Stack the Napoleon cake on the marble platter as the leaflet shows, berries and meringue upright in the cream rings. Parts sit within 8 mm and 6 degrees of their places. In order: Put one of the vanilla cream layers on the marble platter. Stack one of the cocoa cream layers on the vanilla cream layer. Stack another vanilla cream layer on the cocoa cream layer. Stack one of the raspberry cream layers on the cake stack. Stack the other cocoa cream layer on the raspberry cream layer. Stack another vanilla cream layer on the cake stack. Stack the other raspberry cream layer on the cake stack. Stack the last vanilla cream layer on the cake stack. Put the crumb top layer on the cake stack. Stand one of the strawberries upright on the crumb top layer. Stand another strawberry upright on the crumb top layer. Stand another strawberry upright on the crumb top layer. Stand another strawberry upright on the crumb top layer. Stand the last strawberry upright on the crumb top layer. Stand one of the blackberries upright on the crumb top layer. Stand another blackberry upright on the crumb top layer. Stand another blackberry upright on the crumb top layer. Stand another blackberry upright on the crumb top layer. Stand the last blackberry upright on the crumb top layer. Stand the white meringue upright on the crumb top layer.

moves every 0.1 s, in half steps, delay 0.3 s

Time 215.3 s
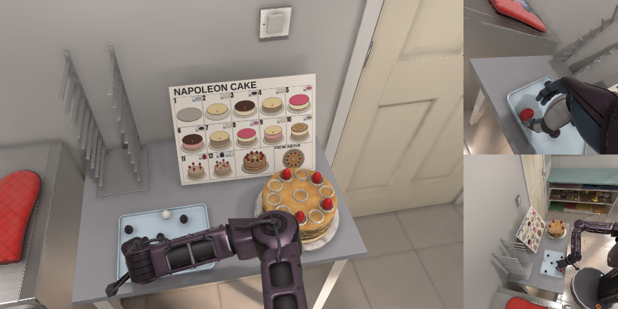C549 R437715348500600500447500585035t513515605i520563605m505564606r492534555l482532550e517658335

R502498499
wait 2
R499500498
hold
R499502498
R499510498
R499518498
R499528498
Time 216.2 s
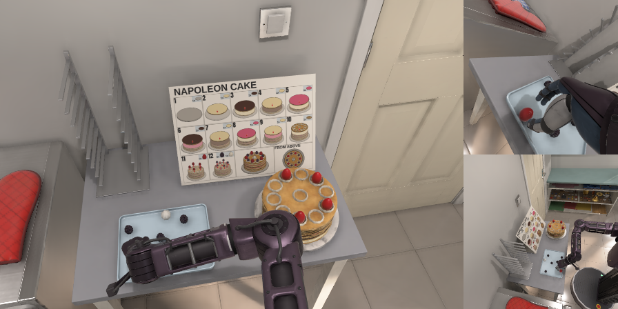C549 R437715348500600500447500585035t513515605i520563605m505564606r492534555l482532550e517658335

R499536498
R499534498
R499526498e496510498
hold
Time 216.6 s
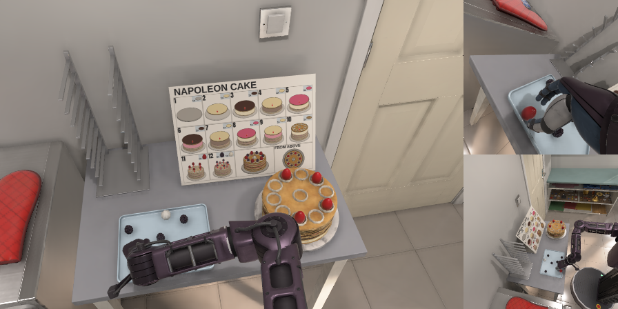C549 R437719348500600500447500585035t513515605i520563605m505564606r492534555l482532550e517662334

R500504500
R499500498
Rt500506500i500495500m500494500
hold
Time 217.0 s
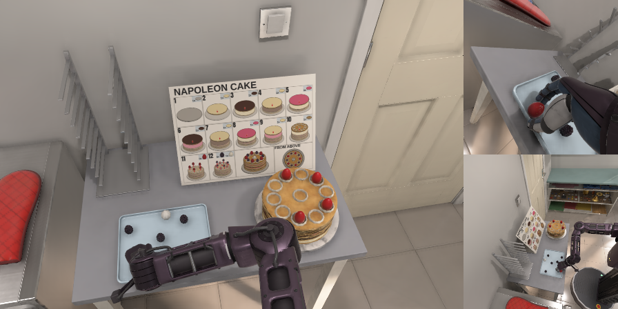C549 R437724348500600500447500585035t513515605i520563605m505564606r492534555l482532550e516663334

Rt500506500i500495500m500494500
Rt500506500i500495500m500494500
Ri500495500m500494500
Rt500502499i500499499m500498499
Rt500505498i500498499m500498498r500500499l500501499
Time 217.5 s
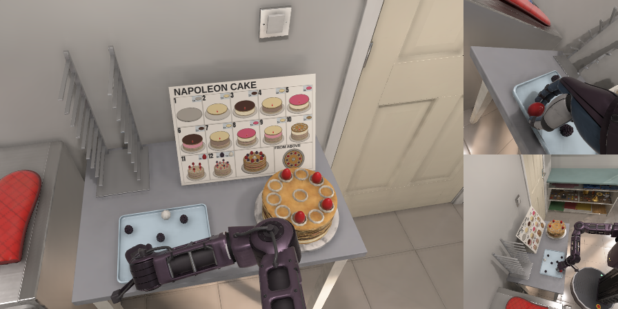C549 R437724348500600500447500585025t513521605i520558605m505558606r492534555l482532550e516663334

Rt500506498r500500498l501501498
R499492498t500507499i500497500m500497499
R499480498r500500498l500500498
R503458501
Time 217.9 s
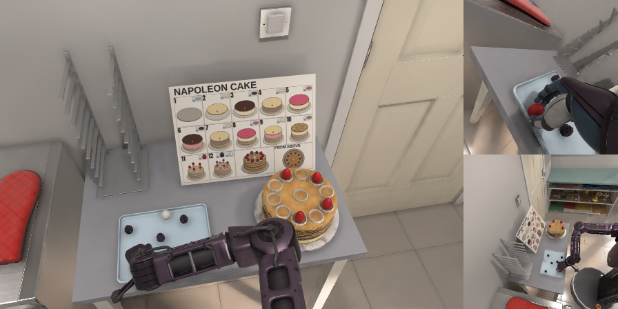C549 R437724348500600500447500585022t513522605i520557605m505556605r492534554l482533549e516663334

R509436503
R527432511
R552446523
R578460537i499497499r500501499e579458496
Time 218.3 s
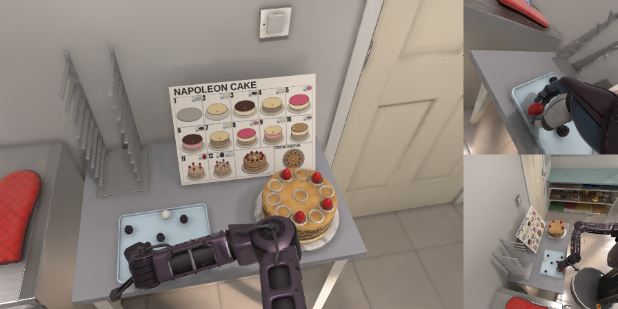C549 R438718348500600500447500585021t513522605i520556606m505556605r492534552l482533547e518659335

R594470543
R599472547
R602472548
R602472548
